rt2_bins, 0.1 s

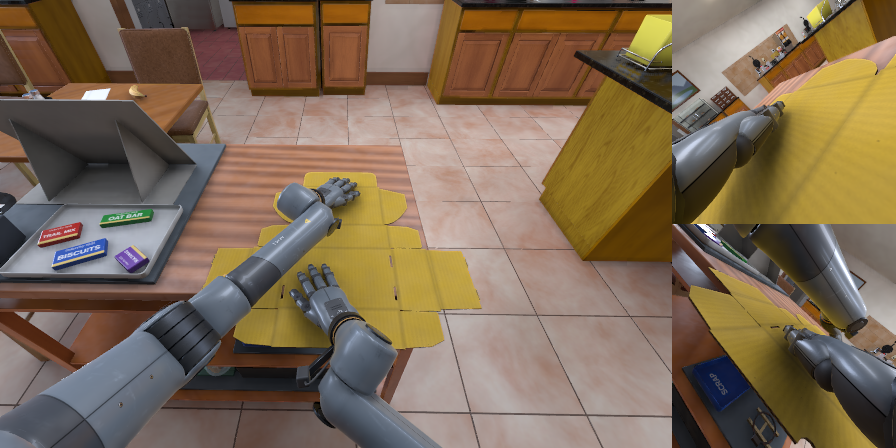R 438 31 814, 26 11 -96, 90 34 28, 29, tips 58 103 74, 33 142 96, 6 154 101, -22 145 97. L 757 -2 812, 26 -13 -96, -86 42 -29, 29, tips 58 -103 74, 33 -143 96, 6 -153 101, -22 -144 97. Base. Head 0 45. Camera 130 0 1398, 71 0 -71, 0 -100 0

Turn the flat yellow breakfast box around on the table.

0 128 128 128 127 127 129 189 128 128 128 128 128 128 128 128 128 128 128 128 128 128 128 128 128 128 188 128 128 128 128 128 128 128 128 128 128 128 128 128 128 128 128 128
